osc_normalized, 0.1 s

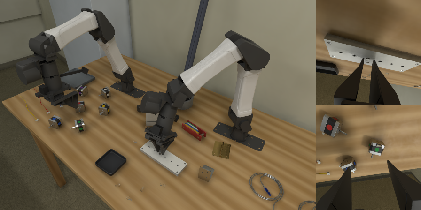R 397 -298 127, 7 6 -100, 1 100 6, 75. L 324 94 27, 50 1 -87, -1 100 0, 18. Camera 776 402 676, -64 -45 -62, -57 82 -1

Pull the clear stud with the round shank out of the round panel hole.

[0.000, 0.000, 0.000, 0.000, 0.000, 0.000, -1.00, 0.000, 0.000, 0.000, 0.000, 0.000, 0.000, 0.52]
